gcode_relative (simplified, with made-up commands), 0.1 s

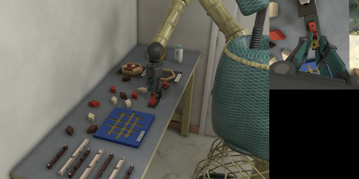R 530 -6 106, 1 0 -100, -89 45 0, 18. Base. Camera -29 1342 957, 39 -77 -51, -90 -45 -1

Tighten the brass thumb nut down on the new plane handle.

G91 G1 X0.0 Y0.0 Z0.0 A0.1 B-0.1 C-11.8 S8.7
